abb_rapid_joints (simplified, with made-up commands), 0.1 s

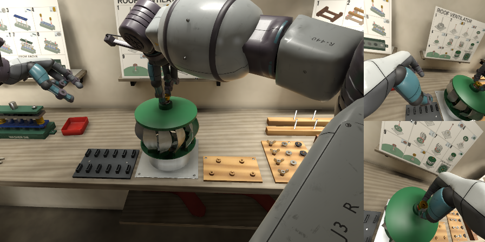R joints 147 26 -95 102 -105 81 -102, 764 59 247, 0 1 -100, 100 2 0, 13, tips 20 35 153, 24 79 156, 9 56 87. L joints 130 89 -78 132 73 -53 92, 651 318 268, 33 -63 -70, -90 -45 -2, 40, tips 21 -17 154, 21 -99 155, 9 -54 93. Torso joints 310. Base. Camera 196 -264 574, 75 36 -55, 41 -91 -3
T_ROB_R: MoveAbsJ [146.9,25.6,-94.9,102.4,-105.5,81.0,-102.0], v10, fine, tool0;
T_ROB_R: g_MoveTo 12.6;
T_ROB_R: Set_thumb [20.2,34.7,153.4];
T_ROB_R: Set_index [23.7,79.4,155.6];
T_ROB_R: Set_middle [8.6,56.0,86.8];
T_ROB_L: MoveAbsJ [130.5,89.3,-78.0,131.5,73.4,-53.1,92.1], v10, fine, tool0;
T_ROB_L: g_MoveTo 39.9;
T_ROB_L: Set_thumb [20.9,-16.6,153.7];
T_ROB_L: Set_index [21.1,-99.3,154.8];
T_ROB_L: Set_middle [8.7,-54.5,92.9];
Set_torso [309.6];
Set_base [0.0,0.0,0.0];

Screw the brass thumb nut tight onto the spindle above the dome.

T_ROB_R: MoveAbsJ [146.9,25.5,-94.9,102.3,-105.4,81.0,-102.0], v10, fine, tool0;
T_ROB_R: g_MoveTo 18.5;
T_ROB_R: Set_thumb [21.1,30.6,152.4];
T_ROB_R: Set_index [23.7,84.6,154.7];
T_ROB_R: Set_middle [8.6,55.9,86.9];
T_ROB_L: g_MoveTo 40.0;
T_ROB_L: Set_thumb [20.9,-16.7,153.7];
T_ROB_L: Set_index [20.9,-100.0,154.7];
T_ROB_L: Set_middle [8.8,-54.5,93.0];
Set_base [0.1,0.0,0.0];
